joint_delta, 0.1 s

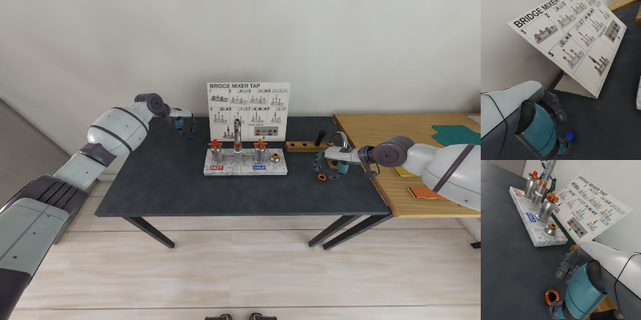R joints 77 79 -74 112 81 -35 -9, 624 -375 836, 3 2 -100, 77 63 3, 46, tips 21 25 153, 34 91 155, 9 91 154. L joints 75 38 -43 71 67 -59 -20, 896 288 834, 2 -2 -100, -81 59 -3, 32, tips 21 -31 153, 34 -84 154, 9 -84 154. Torso joints 458. Base. Head 0 50. Camera 204 0 1412, 64 0 -77, 0 -100 0

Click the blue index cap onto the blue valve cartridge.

R500500500500500500500501t500500500i500500500m500500500 L499499500499499502499501t500500500i500500500m500500500 B500500500
